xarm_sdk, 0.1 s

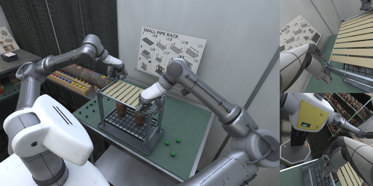R 445 -57 266, 3 -1 -100, -69 72 -3, 19, tips 16 26 122, 17 76 124, 7 47 80, -11 44 71. L 588 226 266, 3 -1 -100, -69 72 -3, 19, tips 16 -26 122, 17 -75 124, 7 -47 80, -11 -43 71. Base. Camera -1 -262 745, 69 40 -60, 52 -85 4
right.set_servo_cartesian([444.8, -56.7, 266.1, -178.3, 0.9, -136.0])
right.set_gripper_position(157)
right.move_thumb(15.6, 25.8, 122.3)
right.move_index(17.5, 75.6, 123.9)
right.move_middle(6.7, 46.8, 79.9)
right.move_ring(-10.9, 43.5, 71.4)
left.set_servo_cartesian([588.0, 225.7, 266.2, -178.2, 0.9, -136.1])
left.set_gripper_position(155)
left.move_thumb(15.7, -26.1, 122.2)
left.move_index(17.2, -75.3, 123.8)
left.move_middle(6.7, -47.0, 79.9)
left.move_ring(-10.8, -43.5, 71.2)
base.move(0.0, 0.0, 0.0)

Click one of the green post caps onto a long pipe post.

right.set_servo_cartesian([444.6, -56.0, 281.5, -178.3, 0.9, -136.0])
right.set_gripper_position(154)
right.move_thumb(15.5, 26.0, 122.2)
right.move_index(17.5, 75.5, 123.9)
right.move_middle(6.7, 47.1, 79.5)
right.move_ring(-10.9, 43.3, 70.9)
left.set_servo_cartesian([588.0, 226.0, 282.7, -178.1, 0.9, -136.1])
left.set_gripper_position(156)
left.move_thumb(16.1, -26.4, 122.2)
left.move_index(17.3, -75.7, 124.0)
left.move_middle(6.8, -46.6, 80.3)
left.move_ring(-10.8, -43.5, 71.3)
